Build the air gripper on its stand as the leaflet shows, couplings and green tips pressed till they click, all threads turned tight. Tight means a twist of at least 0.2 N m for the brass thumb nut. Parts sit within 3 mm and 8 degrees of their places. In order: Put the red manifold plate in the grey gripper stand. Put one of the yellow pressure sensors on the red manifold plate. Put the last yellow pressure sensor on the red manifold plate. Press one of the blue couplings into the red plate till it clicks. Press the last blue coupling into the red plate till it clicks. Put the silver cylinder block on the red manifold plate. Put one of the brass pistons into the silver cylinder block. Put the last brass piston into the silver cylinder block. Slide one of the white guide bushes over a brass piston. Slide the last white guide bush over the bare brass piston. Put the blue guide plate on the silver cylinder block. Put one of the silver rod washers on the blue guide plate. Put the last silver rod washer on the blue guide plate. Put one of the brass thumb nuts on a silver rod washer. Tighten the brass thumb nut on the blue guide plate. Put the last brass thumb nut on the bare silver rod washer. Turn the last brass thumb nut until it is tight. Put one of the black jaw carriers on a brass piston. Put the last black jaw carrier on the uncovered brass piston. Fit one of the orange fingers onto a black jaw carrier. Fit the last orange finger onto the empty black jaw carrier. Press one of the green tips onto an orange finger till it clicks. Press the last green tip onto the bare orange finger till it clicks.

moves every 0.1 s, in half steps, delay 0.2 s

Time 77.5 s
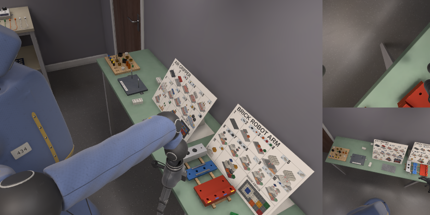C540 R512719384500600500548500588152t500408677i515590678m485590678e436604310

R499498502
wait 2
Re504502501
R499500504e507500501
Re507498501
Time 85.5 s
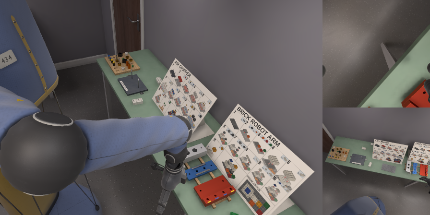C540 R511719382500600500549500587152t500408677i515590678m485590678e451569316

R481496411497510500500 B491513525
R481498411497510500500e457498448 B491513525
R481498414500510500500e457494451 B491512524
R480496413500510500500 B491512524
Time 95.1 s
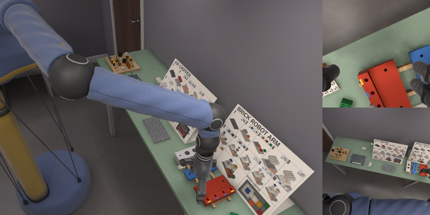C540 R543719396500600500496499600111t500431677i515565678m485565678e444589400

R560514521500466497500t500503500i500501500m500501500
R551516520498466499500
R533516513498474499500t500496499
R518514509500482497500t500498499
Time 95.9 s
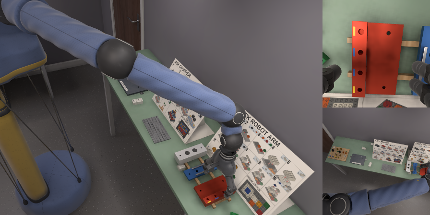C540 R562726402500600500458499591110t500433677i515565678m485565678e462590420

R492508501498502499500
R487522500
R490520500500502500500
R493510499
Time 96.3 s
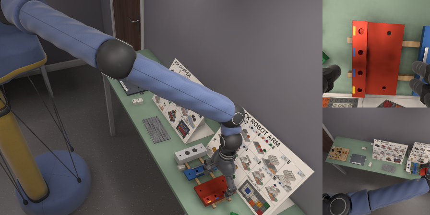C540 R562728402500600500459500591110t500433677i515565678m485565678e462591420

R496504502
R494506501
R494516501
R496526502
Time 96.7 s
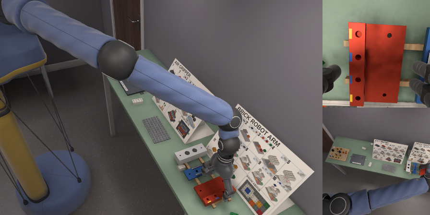C540 R561732402500600500459500591110t500433677i515565678m485565678e463592421

R496528502
R496522499
R496508499
hold
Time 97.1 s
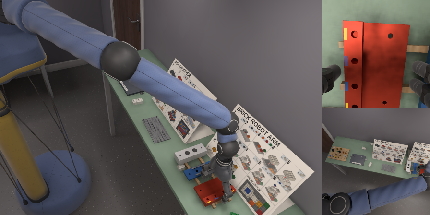C540 R561738402500600500459500591110t500433677i515565678m485565678e465595424

hold
R494494501
Rt500506500i500497500m500497500
Rt500507500i500496500m500496500
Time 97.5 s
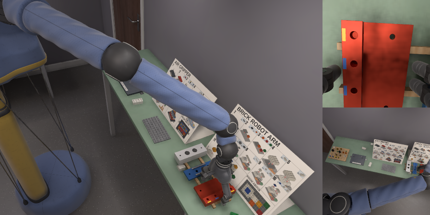C540 R561739402500600500459500591110t500433677i515565678m485565678e465595424

Rt500506500
Rt500502500i500496500m500496500
Ri500496500m500496500
Ri500496500m500496500
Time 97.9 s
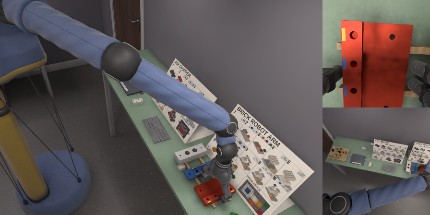C540 R561739402500600500459500591100t500439677i515561678m485561678e465595424

Rt500502500i500496500m500496500
Rt500503500i500496500m500496500
Rt500503500i500496500m500496500
Rt500503500i500495500m500501500
Rt500511500i500491500m500491500
Rt500526498i500480499m500480499
R496492502t500537494i500471496m500470496
R496476502
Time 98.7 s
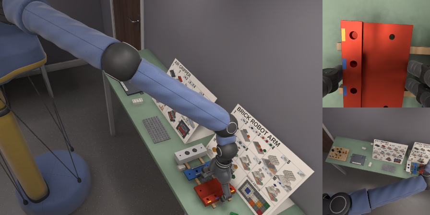C540 R561739402500600500459500591091t500443677i515556678m485556678e465595424

R491458505t500539492i500469495m500469495
R471450521498502499500
R449448542500506500500t500538493
R431454562500510500500
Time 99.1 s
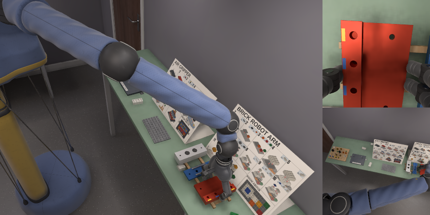C540 R559734404500600499460501591089t500443677i515555678m485555678e460591418

R419464577502512501500
R416474584502516501500
R419478587502520501500
R421480591502522501500
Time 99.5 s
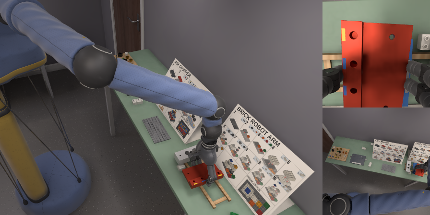C540 R543726419501600499468501595089t500443677i515555678m485555678e446588403

R422480589503522502500
R421480591503522502500
R420482592503522502500
R425482596502522501500
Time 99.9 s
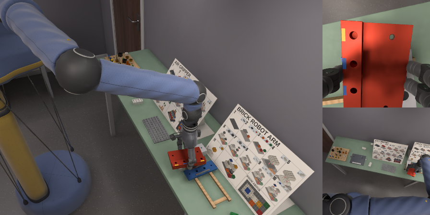C540 R527723439501600499485501599089t500443677i515555678m485555678e439587396

R426484594502524501500e505506504
R429486594503522502500e508508506
R430486595503522502500e514504511
R431486601502522501500e522502517
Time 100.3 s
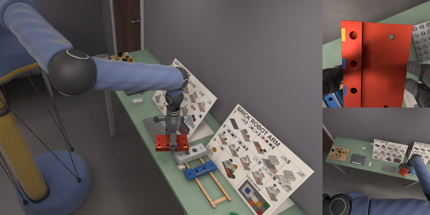C540 R511721459501600499502501600089t500443677i515555678m485555678e437587395

R432484599502522501500
R433486598502522501500
R433486598502522501500
R437486600502522501500
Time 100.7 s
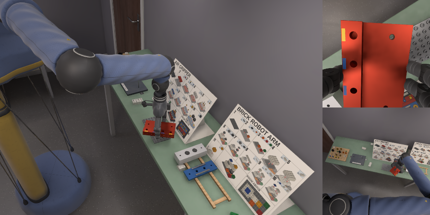C540 R496719481501600500520500598089t500443677i515555678m485555678e442587399

R438488601500522503500
R438488601500522503500
R440488603502522501500
R441488601502522501500e559502567
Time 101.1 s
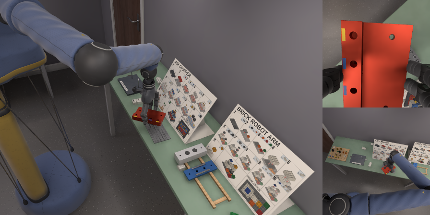C540 R483717503501600499537500593089t500443677i515555678m485555678e454588410

R442488602502522501500e562498579
R446486605500522500500
R446488605500522500500
R446490608502522501500
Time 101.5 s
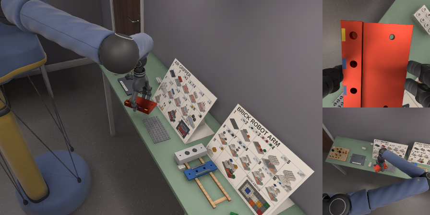C540 R471716526501600500552500585089t500443677i515555678m485555678e468588428

R450490606502522501500
R451490604502522501500e550500611
R452490607502522501500
R453490608500522500500
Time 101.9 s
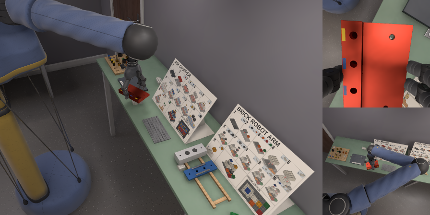C540 R461715549500600500567500575089t500443677i515555678m485555678e481589453

R454492607500522500500
R458494609502520501500e526506619
R459494610502518501500e520504620
R463494608502516501500e513508617
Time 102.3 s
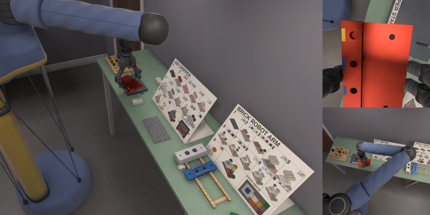C540 R451715573500600500578500562089t500443677i515555678m485555678e490590482

R467498601502512501500e505520603
R476498573500508500500e499546563
R486498540e493574515
R491502524503502500500e487594490
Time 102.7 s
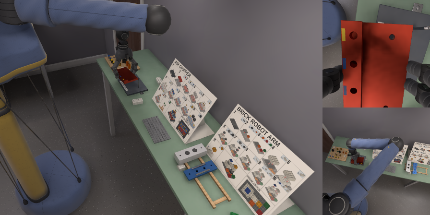C540 R445716595500600499584501554089t500443677i515555678m485555678e491595505

R494502518e485590490
Re491552495
R496494505
hold
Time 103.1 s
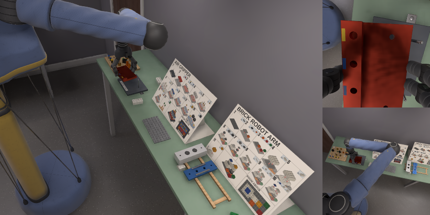C540 R444717599500600500585500553089t500443677i515555678m485555678e489612505

hold
hold
hold
R496492499e496516492
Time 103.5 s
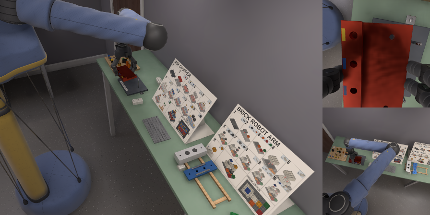C540 R444717599500600500584500554089t500443677i515555678m485555678e489611505

Re495520493
R496494499
hold
hold
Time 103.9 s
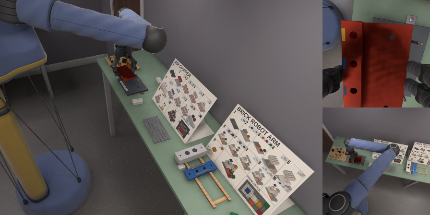C540 R444717599500600501584500554089t500443677i515555678m485555678e489614504

R523498513498508499500
R548504523497516500500
R554506525497516500500
R544504522498512499500
R523500513498508499500
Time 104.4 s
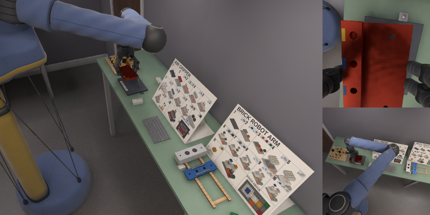C540 R451718602499600499588501547089t500443677i515555678m485555678e489614506

R503500502
R496500499501500498500
R496500499
R496506499
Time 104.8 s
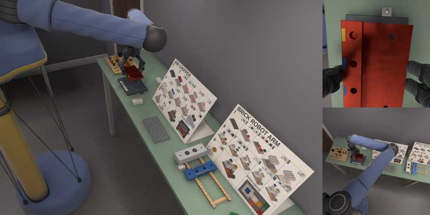C540 R456720604500600498590501543089t500443677i515555678m485555678e488615506

R497510500e498504499
R497506500e500498500
hold
hold
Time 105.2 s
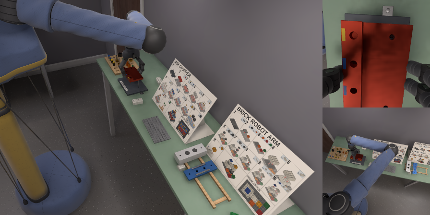C540 R456723604500600499590501543089t500443677i515555678m485555678e488615507

hold
hold
hold
R496494502
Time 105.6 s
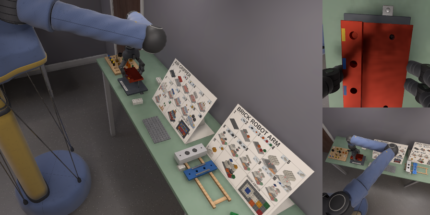C540 R456723604500600499590500543089t500443677i515555678m485555678e488615507

hold
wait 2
R497516500e501494506
R497542500e501492511
R497556500e503484515
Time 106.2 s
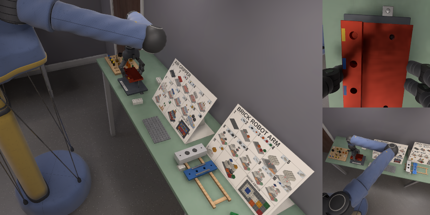C540 R456723604500600499590500543089t500443677i515555678m485555678e488615507

R497552500e502490514
R497542500e498508506
R497530500e497516498
R497512500
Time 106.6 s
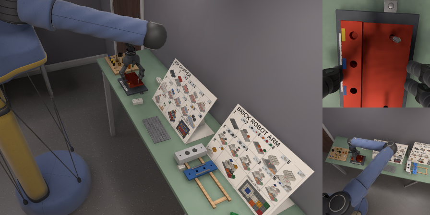C540 R456736604500600498590501543089t500443677i515555678m485555678e489614511

hold
R496496499
hold
R496500499t500529496i500477498m500477498
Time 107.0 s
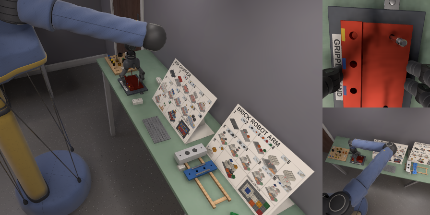C540 R456739604501600499590500543089t500443677i515555678m485555678e488615511

Rt500510500i500492500m500492500
Rt500499500i500501500m500501500
R497498500t500498500i500502500m500502500
Rt500497500i500503500m500503500
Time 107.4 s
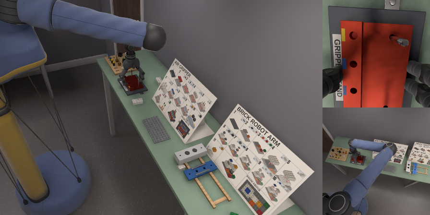C540 R455739604501600499590499543092t500442677i515556678m485556678e488615511

Rt500497500i500504500m500504500
Rt500495500i500507500m500507500
Ri500507500m500507500
Rt500498500i500507500m500506500
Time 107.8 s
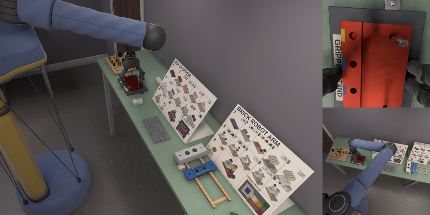C540 R456739604500600499590500543099t500438677i515559678m485560678e488615511

Rm500504500
R497494500
R497476500m500501500
R496456502i500499500m500498500
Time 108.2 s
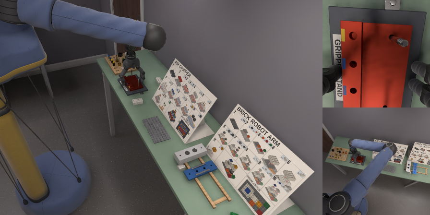C540 R456739604500600499590500543107t500436677i515565678m485565678e488615511

R489446511500492500500i500497500e507464511
R479444527500480500500m500497500e509442537
R459444552500460500500e504444569
R441444578500440500500e497460592
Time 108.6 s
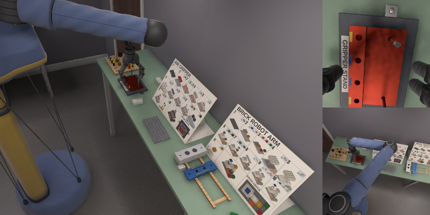C540 R454729607500600499587500549105t500436677i515564678m485564678e490607514

R431444591497430500500e490470607
R429448594497430500500e483472612
R426450594500430500500e479472608
R425452596502428501500e472470610
